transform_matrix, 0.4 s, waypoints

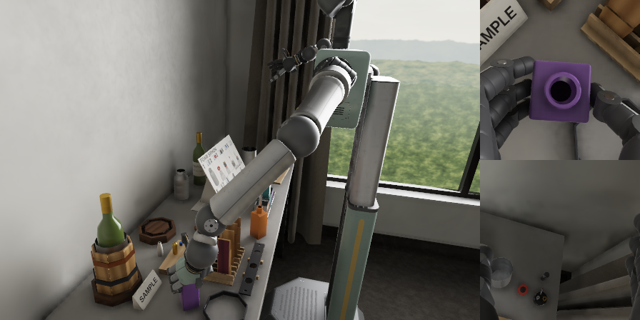R 379 -522 1373, 86 -9 -50, 14 -90 41, 126, tips 0 -75 145, 23 74 147, 0 74 147, -23 74 147. L 420 611 882, 36 -45 -82, -78 -62 0, 45, tips 0 32 145, 23 -31 146, 0 -31 146, -23 -31 147. Base. Camera 121 1274 1533, 22 -91 -36, -97 -24 3
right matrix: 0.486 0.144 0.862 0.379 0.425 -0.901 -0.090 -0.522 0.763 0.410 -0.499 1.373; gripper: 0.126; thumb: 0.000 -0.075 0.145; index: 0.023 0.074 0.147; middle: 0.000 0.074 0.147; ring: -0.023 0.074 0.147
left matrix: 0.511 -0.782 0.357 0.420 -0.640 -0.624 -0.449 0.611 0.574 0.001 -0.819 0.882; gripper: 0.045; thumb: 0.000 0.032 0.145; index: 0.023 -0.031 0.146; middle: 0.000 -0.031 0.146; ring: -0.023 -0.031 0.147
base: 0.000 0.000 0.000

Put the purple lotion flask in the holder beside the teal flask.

right matrix: 0.485 0.143 0.863 0.379 0.424 -0.901 -0.089 -0.522 0.765 0.409 -0.498 1.373
left matrix: 0.546 -0.786 0.290 0.432 -0.690 -0.618 -0.377 0.595 0.476 0.006 -0.880 0.948; gripper: 0.030; thumb: 0.000 0.019 0.142; index: 0.023 -0.023 0.145; middle: 0.000 -0.023 0.145; ring: -0.023 -0.023 0.146
